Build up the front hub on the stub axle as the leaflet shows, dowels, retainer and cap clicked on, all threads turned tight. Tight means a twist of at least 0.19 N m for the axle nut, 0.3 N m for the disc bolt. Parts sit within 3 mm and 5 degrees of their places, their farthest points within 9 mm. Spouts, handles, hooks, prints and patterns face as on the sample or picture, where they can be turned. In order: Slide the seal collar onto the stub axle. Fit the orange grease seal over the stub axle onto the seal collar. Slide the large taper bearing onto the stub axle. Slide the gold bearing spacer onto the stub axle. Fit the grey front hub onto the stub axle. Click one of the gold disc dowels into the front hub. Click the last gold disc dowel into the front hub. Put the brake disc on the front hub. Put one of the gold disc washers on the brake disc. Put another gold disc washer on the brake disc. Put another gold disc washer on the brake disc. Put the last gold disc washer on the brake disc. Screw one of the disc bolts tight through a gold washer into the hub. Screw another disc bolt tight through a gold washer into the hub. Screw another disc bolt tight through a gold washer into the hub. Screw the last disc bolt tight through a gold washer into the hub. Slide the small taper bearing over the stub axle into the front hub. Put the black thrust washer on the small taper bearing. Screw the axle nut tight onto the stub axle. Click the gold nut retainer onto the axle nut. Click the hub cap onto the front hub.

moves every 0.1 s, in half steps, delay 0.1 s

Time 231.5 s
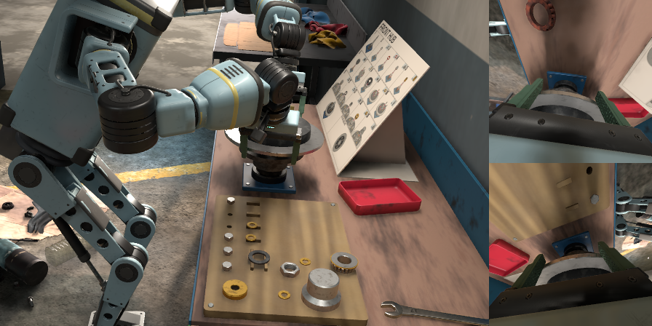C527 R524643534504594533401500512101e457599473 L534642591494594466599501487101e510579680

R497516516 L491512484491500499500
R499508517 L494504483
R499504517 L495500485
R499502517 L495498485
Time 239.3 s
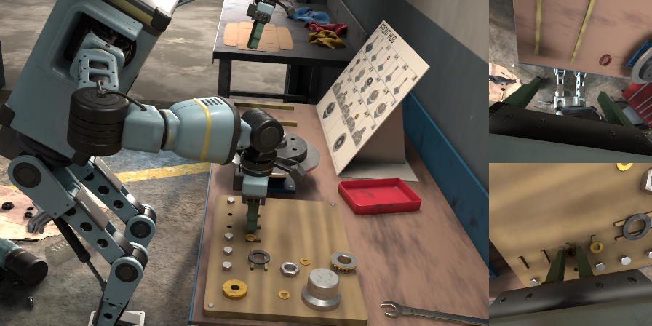C527 R516666499500600500494500400021e445600469 L515616671476593472507473404110e479581742

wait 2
R502476506500496500500
R505454515500494500500
R516442541500494500500e527494506
R525442570e551498513
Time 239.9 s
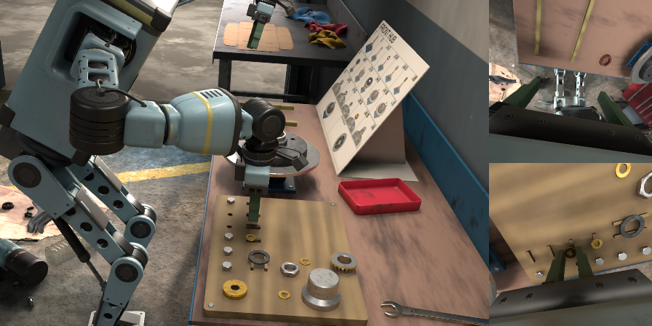C527 R517660501500600500497500400021e445599469 L515616670476593472507473404110e479581742

R530444585498496501500
R530448589500496500500
R532448589500496500500
R532448589
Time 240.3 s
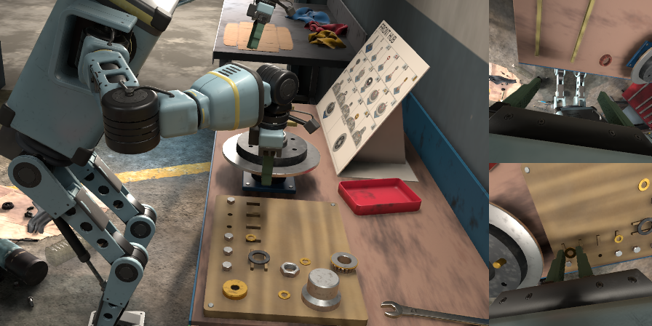C527 R523647520500600499500499400021e458600473 L515617671476593472507473404110e479581742

R532448590500498500500
R532448590500496500500e576486546
R532448590e576478553
R532450590502498499500e571466556
